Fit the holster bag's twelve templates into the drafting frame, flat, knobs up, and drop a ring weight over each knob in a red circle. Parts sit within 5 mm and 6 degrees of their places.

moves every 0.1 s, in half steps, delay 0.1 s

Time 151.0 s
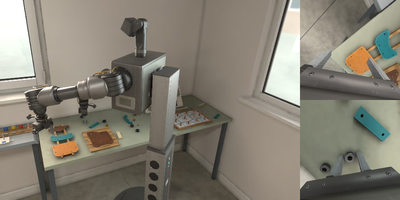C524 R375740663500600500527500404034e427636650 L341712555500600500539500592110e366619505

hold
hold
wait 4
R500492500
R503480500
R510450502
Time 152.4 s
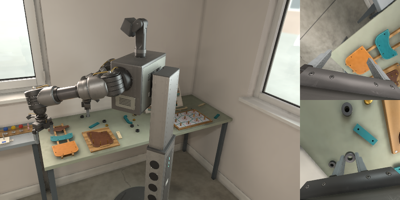C524 R384725664499600501527501404031e434622676 L341712555500600500539500592110e366619506

R650494503
R653496501
R653496498e592498571
R652496496e589496561
R652496494e591500554
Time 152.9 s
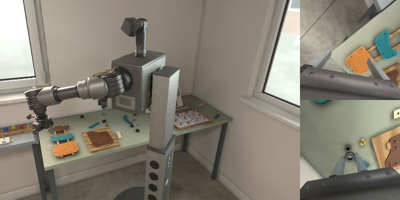C524 R418721665499600501527501404031e457620700 L341712555500600500539500592110e366619506

R651496492e591504546
R654496492e595504540
R652496494
R649496493
R647498493
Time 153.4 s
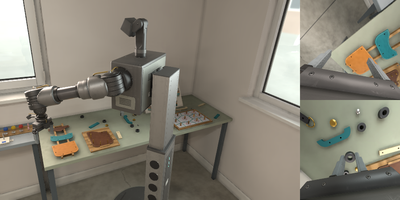C524 R455720664499600500527501404031e480620712 L341712555500600500539500592110e366619505

R646498496
R648500497
R649500499
R649502502
R650502506
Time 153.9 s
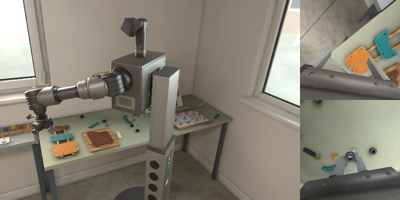C524 R491720663500600500527500404031e513621716 L341712555500600500539500592110e366619505

R648502513
R644504521
R642504528
R642504534
R642506540
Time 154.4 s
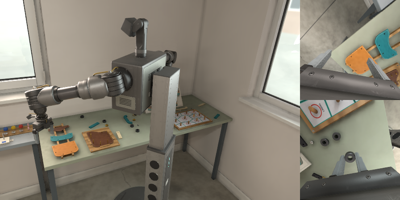C524 R528721666501600500527500404031e545606712 L341711555500600500539500592110e366619505

R642506547
R639506552
R637504559
R627504563
R618504565
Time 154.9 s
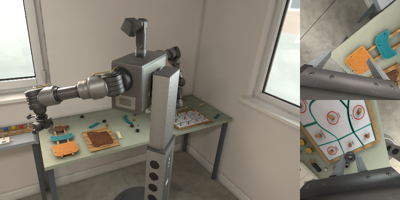C524 R562723678499600500527500404031e550600710 L341712555500600500539500592110e366619505

R603508562
R576520549e505540493
R550530534e514540488
R526528518
R511520507
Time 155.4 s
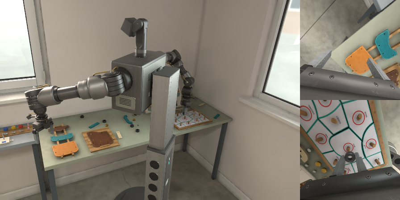C524 R585726692499600500527500404031e551608709 L341712555500600500539500592110e366619505

hold
R499504498
hold
hold
hold
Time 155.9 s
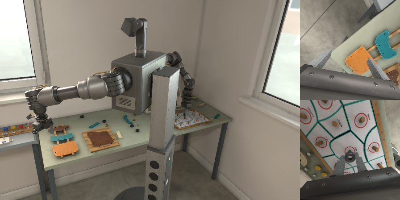C524 R586729692500600500527500404031e552610708 L341712555500600500539500592110e366619505

hold
hold
hold
R499498498
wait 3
R500504500
R502508499
R502512499
R501514502
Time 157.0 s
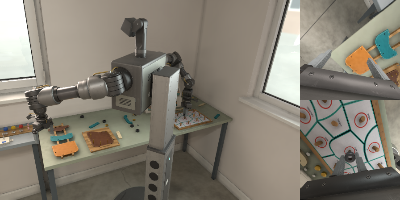C524 R586730692500600500527500404031e552611708 L341712555500600500539500592110e366619505

R500518500
R500522500
R500524500
R500524500
R500518500
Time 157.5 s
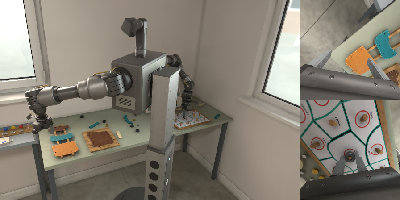C524 R586735692500600500527500404031e552615707 L341712555500600500539500592110e366619505

R499510498
R500502500
hold
hold
R500500500
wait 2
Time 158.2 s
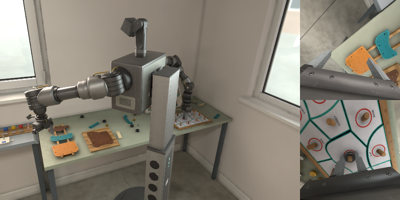C524 R586737692500600500527500404031e552617706 L341712555500600500539500592110e366619505

hold
R500500500500500500512
hold
R502502499
hold
hold
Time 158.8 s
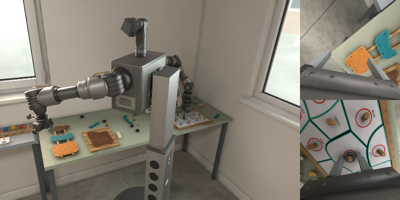C524 R586737692500600500527500404043e552617706 L341712555500600500539500592110e366619505

hold
R500490500
R497476500500500500510
R486452496
R468434490500502500500
R438436482500504503500
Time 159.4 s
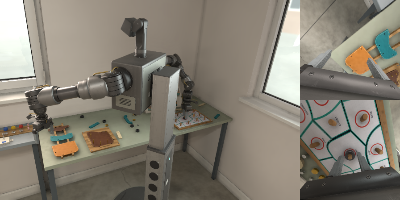C524 R585733692500600500527500404050e552613707 L341712555500600500539500592110e366619505

R407452474498506504500
R379474469498508507500
R365486468498510507500
R358494466497510505500
R354496467497510505500
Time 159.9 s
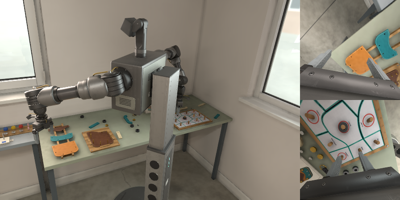C524 R562722686497600500522501402053e549597711 L341712555500600500539500592110e366619505

R351494470498510507500
R350494473500510506500
R353494476500510506500
R351494477498510507500
R354494480498510507500
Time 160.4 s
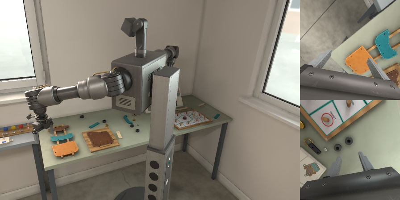C524 R526721679492600500513501401053e546598712 L341712555500600500539500592110e366619505

R354494483500510506500
R352496484500510506500
R352496487500510506500
R355498490500510506500e409586504
R353500494501510504500e390580504
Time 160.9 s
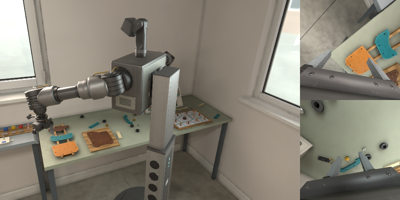C524 R489720674486599499504500400053e537614713 L341712555500600500539500592110e366619505

R351502495501510504500
R353502497500510503500
R353502497500510506500
R351502501500510506500
R352504503501510504500
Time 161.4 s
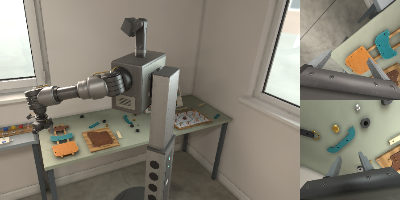C524 R452720673482598501496500400053e509631712 L341712555500600500539500592110e366619505

R351504507502510506500
R352504508502510506500e391520467
R352506511501510507500e392512463
R351504514501510507500
R355504516502510506500
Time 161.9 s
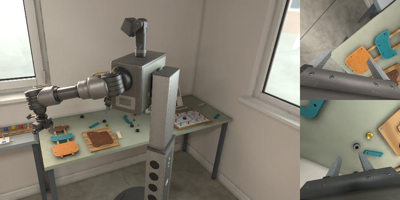C524 R415721675477597503487500401053e481638705 L341712555500600500539500592110e366619505

R352504518502510506500
R357504520502510506500
R366506522502510506500
R381512520502508506500
R412528517502506506500
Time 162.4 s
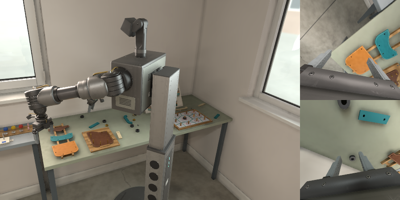C524 R380722679474596505479500402053e455638690 L341712555500600500539500592110e366619505

R441540514
R471538509503502503500
R490524506
R501512504
R503506503
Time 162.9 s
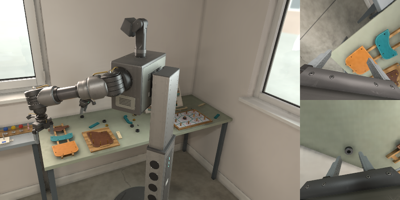C524 R366729682472596507476500403053e443639677 L341712555500600500539500592110e366619505

hold
hold
hold
R500500500
hold
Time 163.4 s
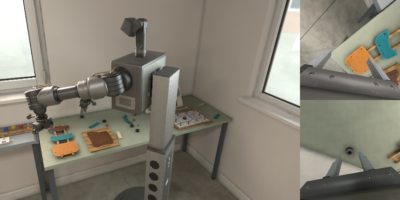C524 R366730682471596507476500403053e443640677 L341712555500600500539500592110e366619505

hold
R496504501
R490512503
R484522503
R485530505
R487534503
R490532503501500502500
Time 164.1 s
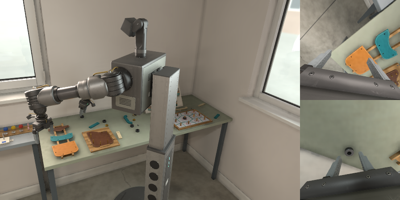C524 R364734683471596507476500403053e439640670 L341712555500600500539500592110e366619505

R488520502501500504500
R497514500501500502500e491506471
R506510500e502506496
R510510499499502496500e503506500
hold
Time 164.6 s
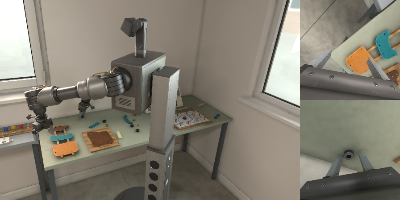C524 R363739683471595507476500403053e433641659 L341712555500600500539500592110e366619505

R502502499499500498460
R499500498500500500460
R500500500500500500460
R500500500500500500468
hold
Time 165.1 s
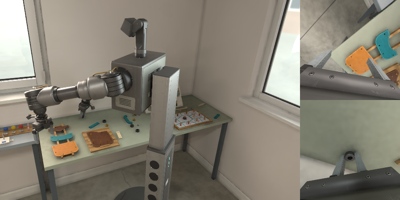C524 R363740683472596507475500403029e433641659 L341712555500600500539500592110e366619505

hold
hold
hold
R497490503501500502500e517506523
R498478501e532510546
R508460501500500500500e549508576
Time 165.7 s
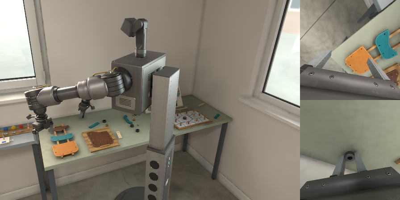C524 R362739683471595508475500403029e434642660 L341712555500600500539500592110e366619505

R518442503e556504584
R538432510e567504590
R559430520
R591446530
R616468538
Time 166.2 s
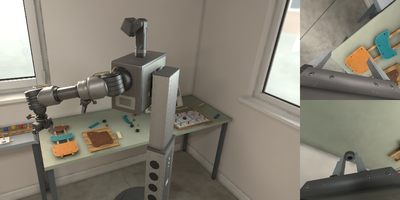C524 R369726685471595508475501403029e449643681 L341712555500600500539500592110e366619505

R633488539
R637494538
R640494535
R641492532
R644494530
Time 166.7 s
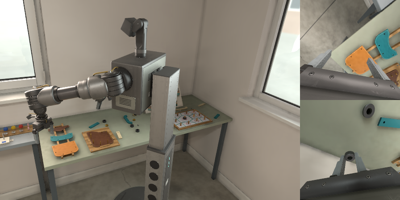C524 R400721694471595508475501403029e480646699 L341712555500600500539500592110e366619505

R642494528
R643494525
R644494521e631438533
R643496517
R645496516
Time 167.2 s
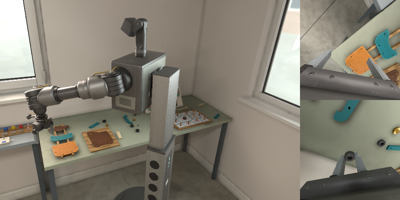C524 R435720700471595508475501403029e513638709 L341712555500600500539500592110e366619505

R644498511
R643498510
R644502506
R643502504
R643504501
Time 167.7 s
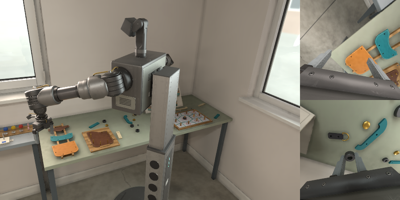C524 R470720703471596508475500403029e538614713 L341712555500600500539500592110e366619505

R643504499
R641506496
R641506493
R644506490
R640506488
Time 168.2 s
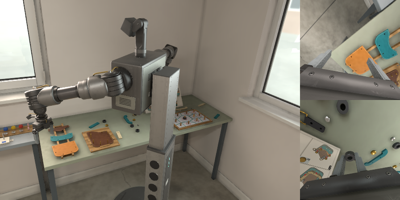C524 R506721702472596507476500403029e543596713 L341712555500600500539500592110e366619505

R640506486
R639506481
R632506479
R619508480
R595516482
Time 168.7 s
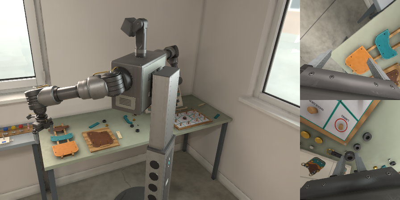C524 R540722698471595507476500403029e547598711 L341712555500600500539500592110e366619505

R565528487
R535530494
R514522498
R503510500
R499504498
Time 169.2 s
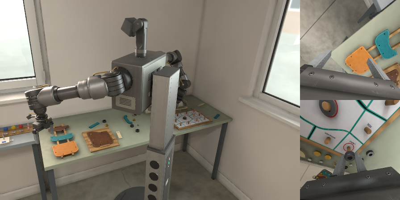C524 R556728695471595508476500403029e552607708 L341712555500600500539500592110e366619505

hold
R500500500
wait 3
R501500502
R504502502
R504504502
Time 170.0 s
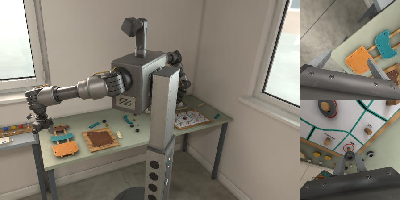C524 R556729696471595508476500403029e552608708 L341712555500600500539500592110e366619505

R503504500
R500508500
R500512500
R500518500
R500522500
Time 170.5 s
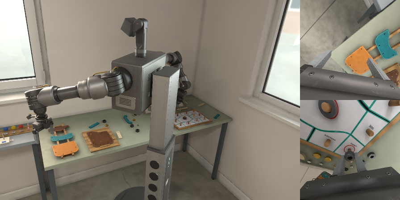C524 R556731696471595508476500403029e553609707 L341712555500600500539500592110e366619505

R500524500
R500524500
R502518499
R502510499
R500502500
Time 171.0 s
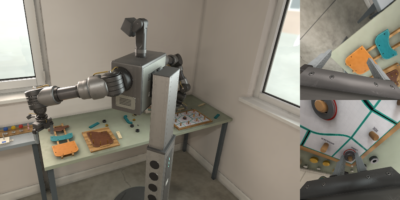C524 R556736696471595507476500403029e554614706 L341712555500600500539500592110e366619505

hold
hold
R500500500
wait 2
R500500500500500500513
hold
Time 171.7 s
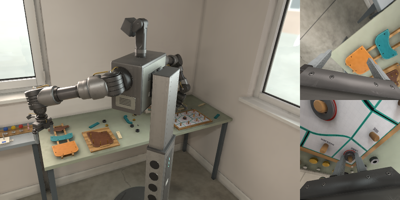C524 R556737696471595508476500403029e554614706 L341712555500600500539500592110e366619505

hold
hold
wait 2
R500490500
R497478500500500500510
R489454499499500496500
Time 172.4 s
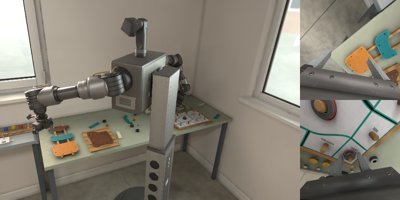C524 R556735696471595508475500403042e554614706 L341712555500600500539500592110e366619505

R475438495498500491500
R448438492496500483500
R423454487492500475500
R409480486491500471500
R409506486491500471500
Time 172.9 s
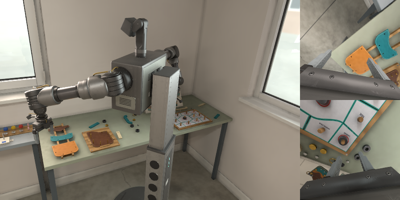C524 R545723694484599505475500403052e547598711 L341712555500600500539500592110e366619505

R426528490492500475500
R448540494496498483500
R475536498498498488500
R490524498499500496500
R496512498
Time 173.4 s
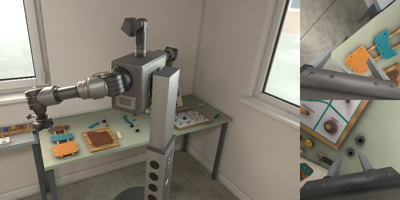C524 R531730692500600500476500403052e545601712 L341712555500600500539500592110e366619505

hold
hold
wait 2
R497510500
R494524500
R494536500
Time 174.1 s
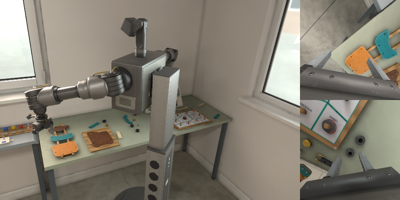C524 R531732692500600500476500403052e545603712 L341712555500600500539500592110e366619505

R496542501
R497536500
R498524501
R501510502
hold
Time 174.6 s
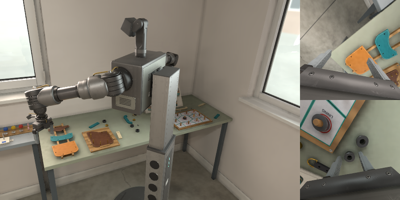C524 R530740692500600500476500403052e546611710 L341712555500600500539500592110e366619505

hold
R500500500500500500460
R500502500500500500460
R500502500500500500460
R500500500500500500461
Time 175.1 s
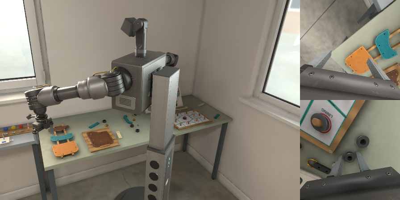C524 R530741692500600500476500403033e546612710 L341712555500600500539500592110e366619505

hold
R500500500
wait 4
R500492500
R500480500
R500454500
R500432497
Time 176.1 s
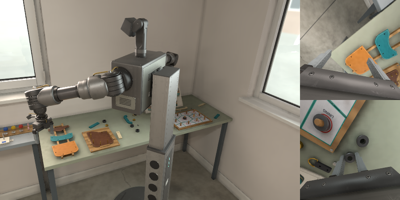C524 R530738692500600500476500403031e546610710 L341712555500600500539500592110e366619505

R499420498
R499426498
R500448500
R502472499
R502490499
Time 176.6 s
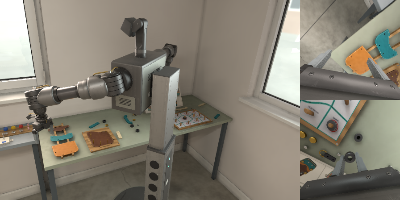C524 R530722692500600500476500403031e543594713 L341712555500600500539500592110e366619505

hold
hold
R500498500
hold
hold
hold
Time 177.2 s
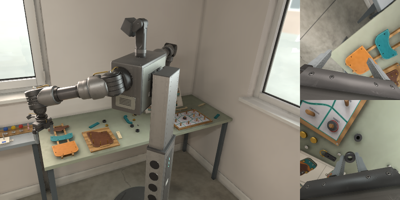C524 R530721692500600500476500403031e543593713 L341712555500600500539500592110e366619505

B500500495
R500500500 B500500482
B500500464
R503500500 L501498504 B500500448
L502498506 B500500439
B500500438
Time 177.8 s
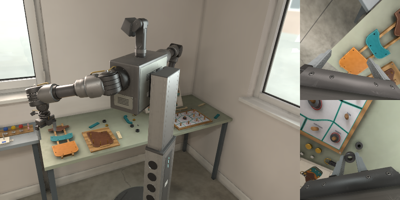C524 R542721689500600500467500406031e557593708 L341712570500600500548500588110e361619518

R502500499 B500500445
B500500457
B499500474
R497498500 L497500497
L498500494
